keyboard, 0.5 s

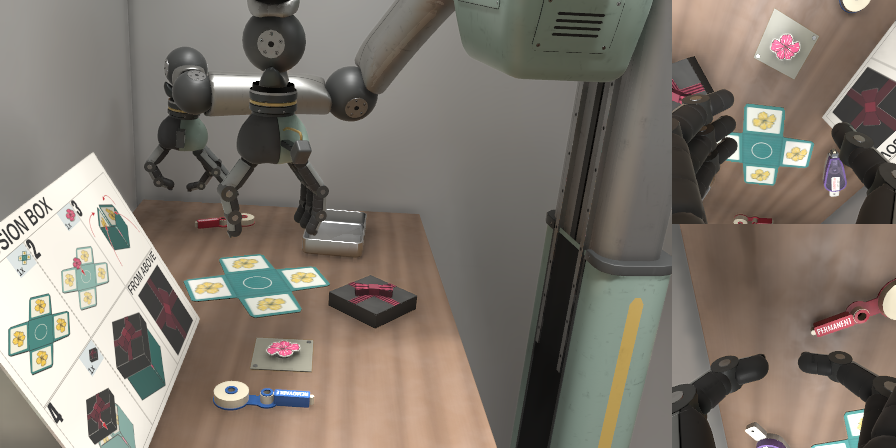R -276 428 1291, -7 100 2, 99 7 11, 22, tips 0 -21 129, 23 103 129, 0 18 131, -23 103 129. L -67 327 876, 1 100 0, -92 1 -40, 81, tips 0 51 145, 23 -49 147, 0 -49 147, -23 -49 147. Base. Camera 504, 2 35 94, 100 -6 0

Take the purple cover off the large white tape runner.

R> s19 q2 B 8 1 -1.7
